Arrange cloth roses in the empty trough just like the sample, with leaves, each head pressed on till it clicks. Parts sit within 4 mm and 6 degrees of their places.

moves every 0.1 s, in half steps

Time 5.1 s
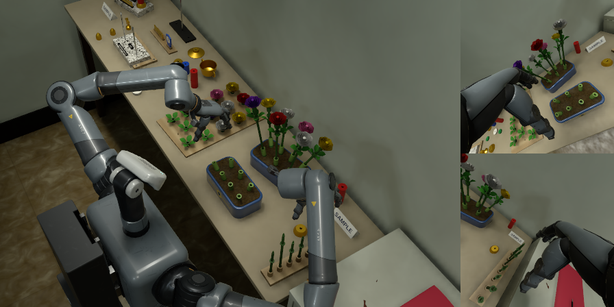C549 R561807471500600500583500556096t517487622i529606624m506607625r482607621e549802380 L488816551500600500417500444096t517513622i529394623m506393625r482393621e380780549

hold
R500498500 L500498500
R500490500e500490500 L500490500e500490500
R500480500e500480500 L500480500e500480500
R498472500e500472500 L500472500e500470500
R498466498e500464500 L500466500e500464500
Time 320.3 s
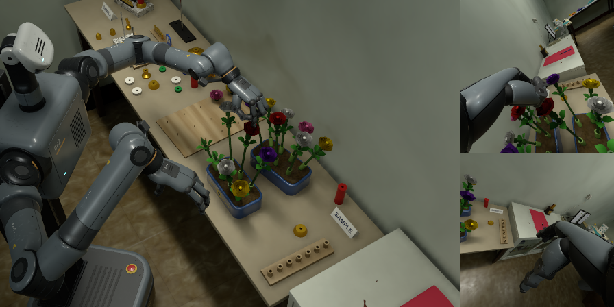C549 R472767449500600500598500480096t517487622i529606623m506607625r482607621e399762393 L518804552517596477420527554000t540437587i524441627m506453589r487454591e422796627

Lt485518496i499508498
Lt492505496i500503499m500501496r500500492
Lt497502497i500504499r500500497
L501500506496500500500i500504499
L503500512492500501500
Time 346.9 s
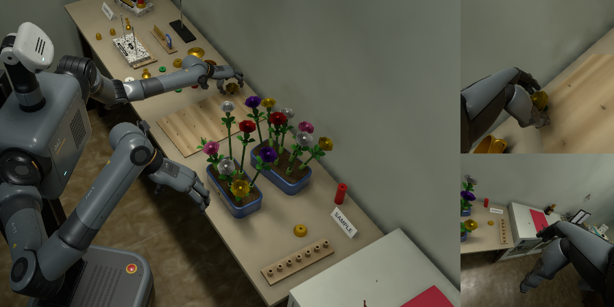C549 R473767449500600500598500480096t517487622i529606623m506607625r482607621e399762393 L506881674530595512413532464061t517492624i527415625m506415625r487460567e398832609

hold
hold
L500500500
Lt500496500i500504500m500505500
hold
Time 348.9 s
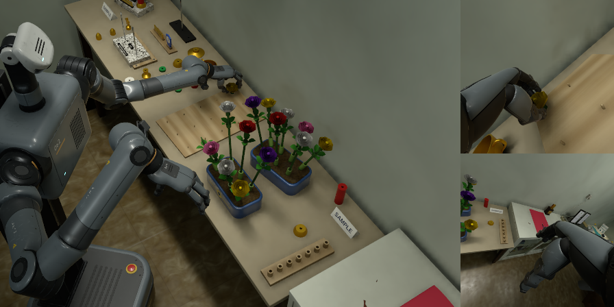C549 R472767449500600500598500480096t517487622i529606623m506607625r482607621e399762393 L506881674530595512413533464036t517477623i526424625m506424624r487460562e398832609

Lr500500497
Lr500500497
L500490500
L500474500500502500500r500499498
L502454500502510498500
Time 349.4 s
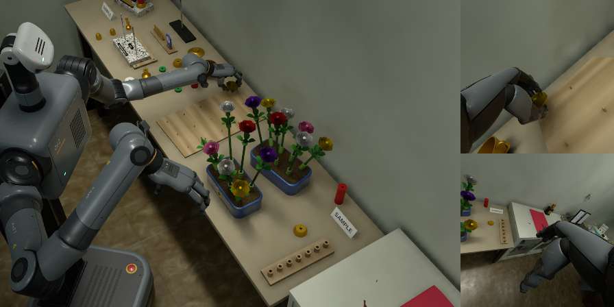C549 R472767449500600500598500480096t517487622i529606623m506607625r482607621e399762393 L506877673530595512412533465033t516475623i526426625m506425624r487459558e397831609

L502440496504520496500t503477493i499514497m500514496r500499498
L500430486503528492500
L501426474503534492500
L504424463503536492500m500514496r500498499
L503426455503536492500
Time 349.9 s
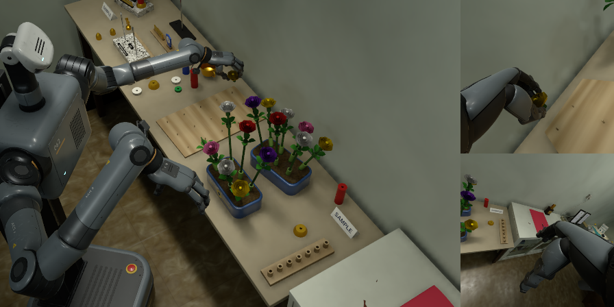C549 R472767449500600500598500480096t517487622i529606623m506607625r482607621e399762393 L506858667539592506409540492032t517474623i526427625m506426625r486458556e388824619

L500432448503536490500
L499438442503538490500
L497444436503538492500
L492450432501536492500
L488456429501536492500
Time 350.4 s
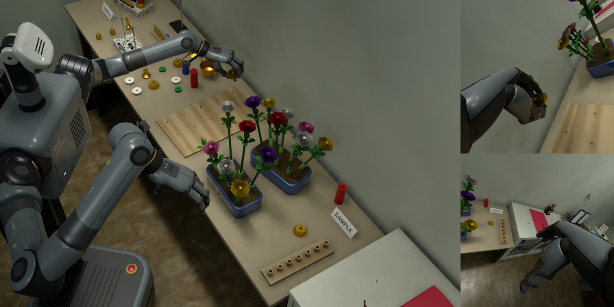C549 R472767449500600500598500480096t517487622i529606623m506607625r482607621e399762393 L505843650547588494415547523031t517474623i526427624m506426625r486457556e382820624

L486460425503536490500
L483466423503536490500
L481470424503538492500
L479472424503538492500
L477476424501536492500
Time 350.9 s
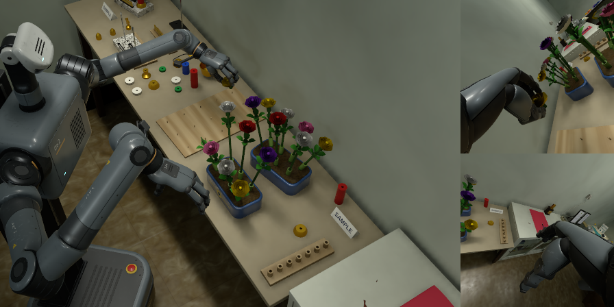C549 R472767449500600500598500480096t517487622i529606623m506607625r482607621e399762393 L500834629550584481432552552031t517474623i526427624m506426625r486457556e379820623

L475480422501536492500
L473480423503536492500
L471482423503536492500
L469484423503536492500
L467486423503538492500
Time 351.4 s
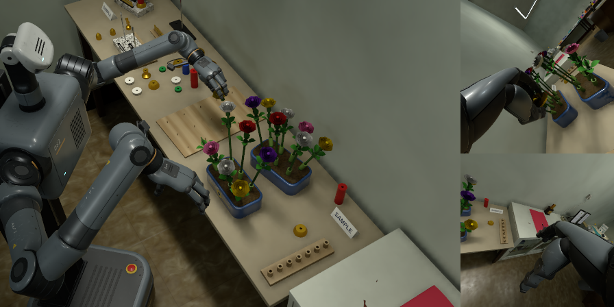C549 R472767449500600500598500480096t517487622i529606623m506607625r482607621e399762393 L493829609549581469454554571031t517474623i526427624m506426625r486457556e377822621

L467486425503538492500
L465486425503536492500
L463486426503536492500
L463488426501536492500
L463490426501536492500
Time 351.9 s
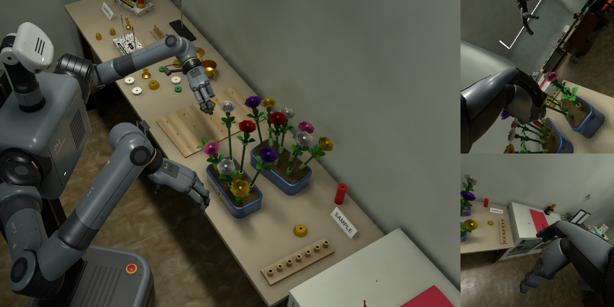C549 R472767449500600500598500480096t517487622i529606623m506607625r482607621e399762393 L482825587542579455489554583031t517474623i526427624m506426625r486457556e377823620

L466490429503534492500e506498501
L469490437503532494500t502478494
L477498452502524496500
L491510471500512498500
L501514488500504498500
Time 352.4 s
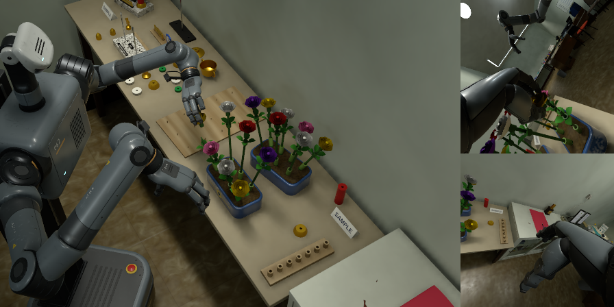C549 R472767449500600500598500480096t517487622i529606623m506607625r482607621e399761393 L476825574536578449509552585031t517475623i526427624m506426625r486457556e379824619

hold
hold
hold
L493512491498500500500
L486524483
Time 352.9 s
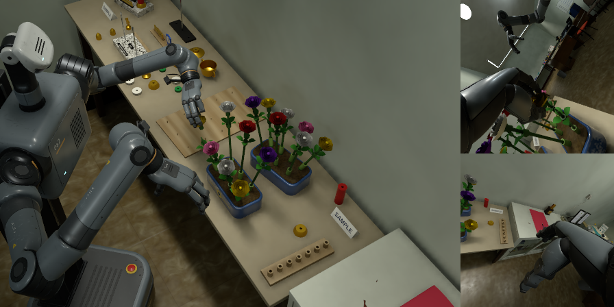C549 R472767449500600500598500480096t517487622i529606623m506607625r482607621e399761393 L475828572536577448509553584031t516475623i526427624m506426625r486457556e379824619

L488528483498502498500
L494526487
L497518492498500500500
hold
L500500500
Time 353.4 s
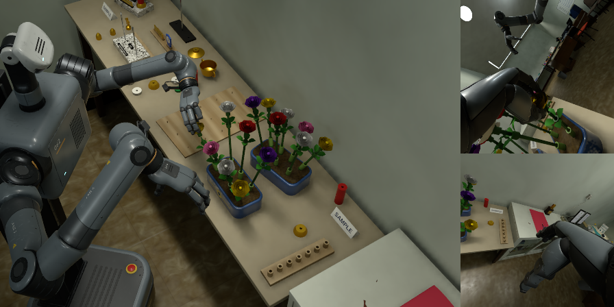C549 R472767449500600500598500480096t517487622i529606623m506607625r482607621e399761393 L474832570536576446510554584034t516477624i526427625m506426625r486457556e376826616

hold
hold
L500502500t503474492i499512497
L502504500
L502506500
L502506498
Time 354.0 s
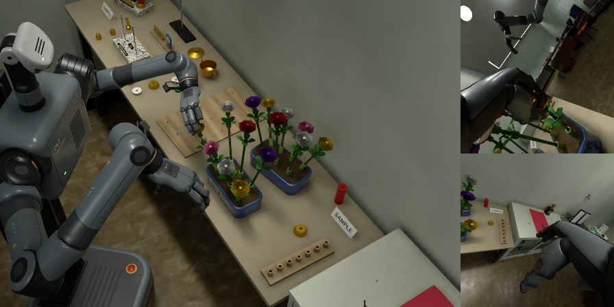C549 R472767449500600500598500480096t517487622i529606623m506607625r482607621e399761393 L474833570536576446510554584037t516479624i526426625m506425625r486457556e376826616

L502506498
L504504498
L504508498
L500500500
hold
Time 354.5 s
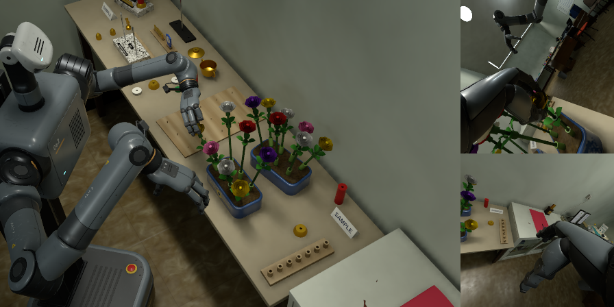C549 R472767449500600500598500481096t517487622i529606623m506607625r482607621e399761393 L474833570536576446510554584038t516479623i526425625m506423625r486457556e376827616

L502500500
hold
hold
hold
L498492502
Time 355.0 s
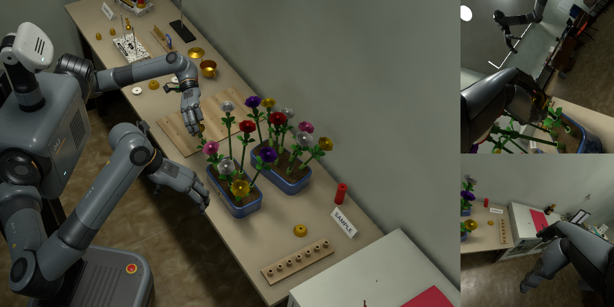C549 R472767449500600500598500480096t517487622i529606623m506607625r482607621e399761393 L474833569536576446510554584039t516480623i526425625m506423625r486457556e376827616

L499486506
L503484510
L509484511
L513486513
L513486511t505472492
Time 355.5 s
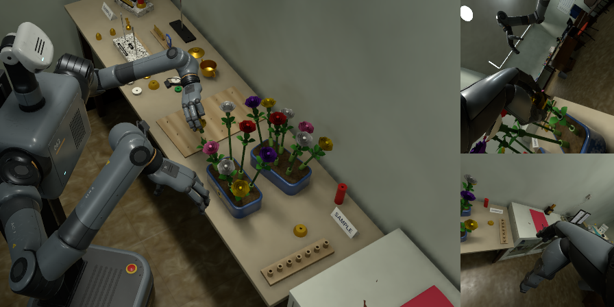C549 R472767449500600500598500480096t517487622i529606623m506607625r482607621e399761393 L476830572536576446510554584039t516480623i526425625m506423625r486457556e379826617

L509492507
hold
hold
hold
L491504491500500498500
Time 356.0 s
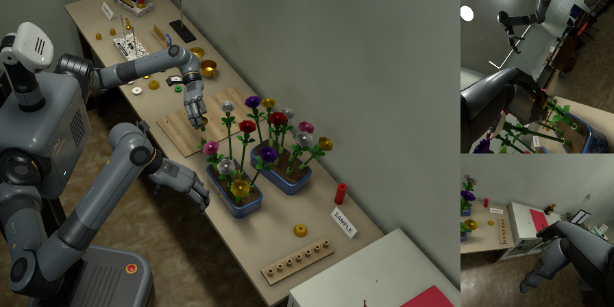C549 R472767449500600500598500480096t517487622i529606623m506607625r482607621e399761393 L477829573536576446510554584040t517480624i526424625m506424625r486457556e380825618

L482512484498500498500
L484516484498500498500
L493516489
L497512494t502472492
hold
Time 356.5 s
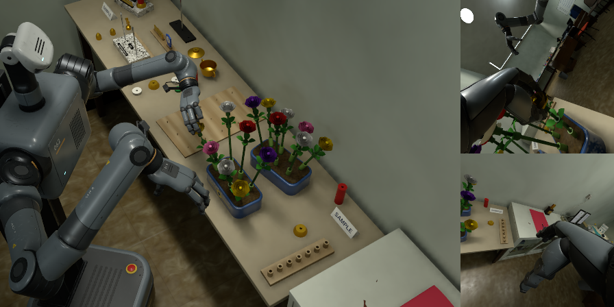C549 R472767449500600500598500480096t517487622i529606623m506607625r482607621e399761393 L474832570537575446511555583040t517480624i526424625m506424625r486457556e376827616

hold
hold
hold
L502502500
L502504500
L502504500
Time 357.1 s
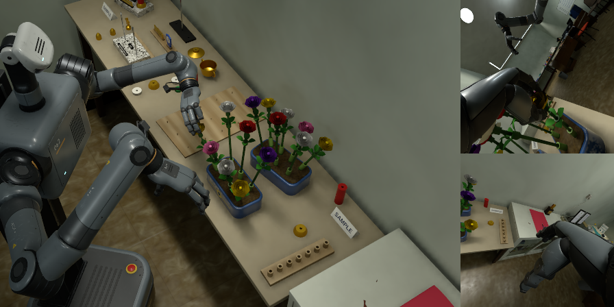C549 R472767449500600500598500480096t517487622i529606623m506607625r482607621e399761393 L474833570537575446511555583040t517480624i526424625m506424625r486457556e376827616

L502506500
L502506498
L502506498
L504506498
L504506498
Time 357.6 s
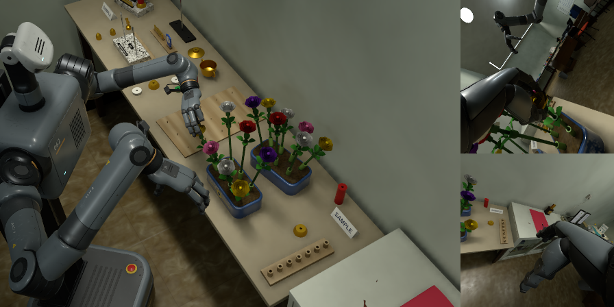C549 R472767449500600500598500480096t517487622i529606623m506607625r482607621e399761393 L475834569537575446511555583039t517480624i526424625m506423625r486457556e377827615

L504508498
L504510500
L500500500
L500498500
hold
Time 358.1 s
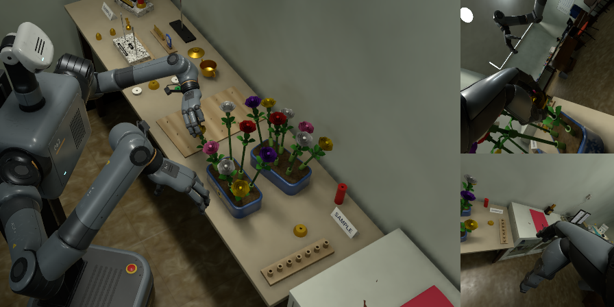C549 R472767449500600500598500480096t517487622i529606623m506607625r482607621e399761393 L475835569537575446511555583039t517480624i526424625m506423625r486457556e377827615

hold
hold
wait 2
L502506498
L504510498
L506514497
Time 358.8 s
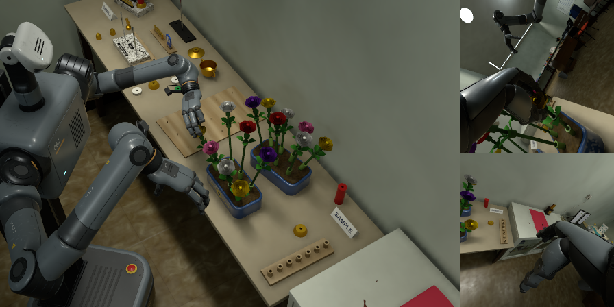C549 R472767449500600500598500480096t517487622i529606623m506607625r482607621e399761393 L475835569537575446511555583039t517480623i526424625m506423625r486457556e377828615

L508518495
L508514497
Li499515497m500518494
hold
hold
L502504500t501486498i500508499m500509498
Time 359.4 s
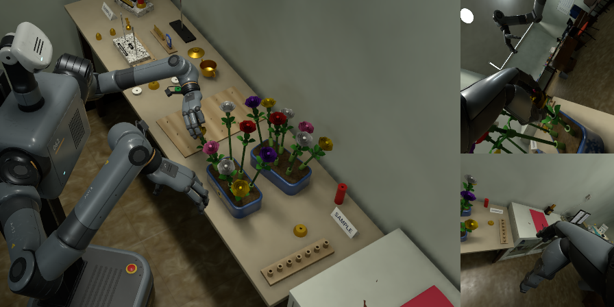C549 R472767449500600500598500481096t517487622i529606623m506607625r482607621e399761393 L476836569537575445511555583039t517479623i526423625m506422625r486457556e378828615

L498498500t500501500i500501500m500500501
L500496500i500499500m500499500
L500498500t500501500i500498500m500498500
Lt500501500i500498500m500498500
L496496502t500502500i500497500m500498500
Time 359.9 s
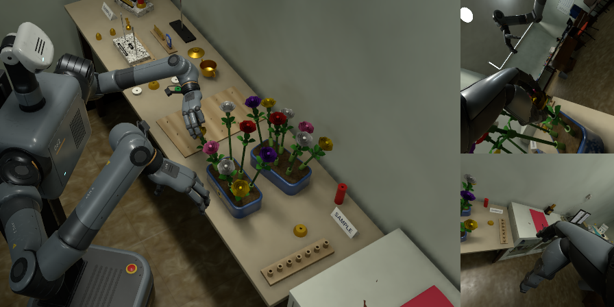C549 R472767449500600500598500480096t517487622i529606623m506607625r482607621e399761393 L476835568537575446511555583045t516482624i526421625m506420625r486457556e377828615

L493486511t500510500i501492500m500493499r500502504
L488474519t500509500i501493500m500495499r500501505
L483464524i500497500m500498499r500501505
L481456524i500501500r500501506
L486438520
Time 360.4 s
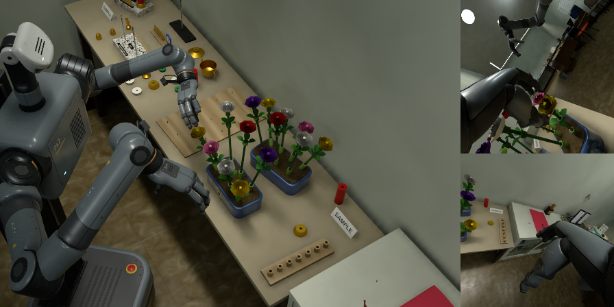C549 R472767449500600500598500480096t517487622i529606623m506607625r482607621e399761393 L472826574537575446510555583059t516491624i527415625m506416624r487459563e375826617

L492422515r500501504
L495410509
L496410504r500500502e525478525
L498426502r500500501e523480522
L500448502e518486514
